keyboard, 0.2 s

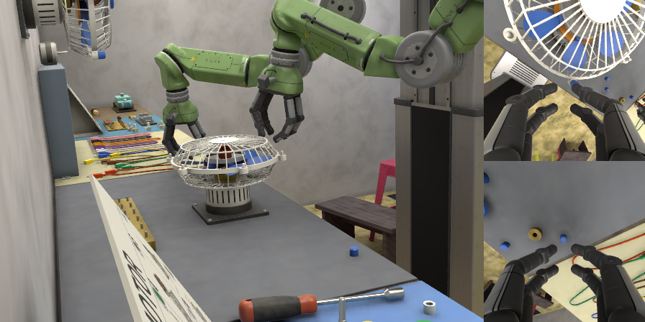R -173 303 1495, 3 99 17, -98 0 19, 21, tips 18 -18 146, 18 18 147, -18 18 146, -18 -18 146. L 55 211 1199, -19 97 12, -82 -22 53, 21, tips 19 18 147, 18 -19 147, -18 -18 146, -18 18 146. Base. Camera 355, -1 22 98, 100 7 0

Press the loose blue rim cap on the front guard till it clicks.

R> a1
